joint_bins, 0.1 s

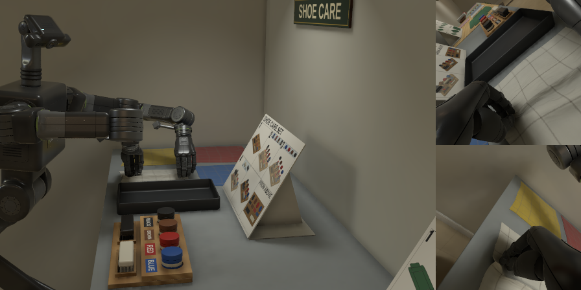R joints 97 5 -106 107 80 -37 10, 299 166 16, 0 1 -100, -10 99 1, 0, tips 14 58 120, 22 51 126, 3 50 126, -12 47 122, -27 48 110. L joints 72 50 -70 92 104 -66 -51, 491 182 16, 0 -1 -100, -10 99 -1, 0, tips 16 -48 120, 20 -60 125, 4 -56 124, -12 -54 122, -28 -55 109. Torso joints 234. Base. Camera 614 -1628 602, 1 97 -25, 100 -1 0

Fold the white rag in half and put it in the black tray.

129 128 129 128 129 127 128 0 128 128 128 128 128 128 128 128 128 128 128 128 128 128 128 129 128 128 128 128 127 129 0 128 128 128 128 128 128 128 128 128 128 128 128 128 128 128 128 128 128 128
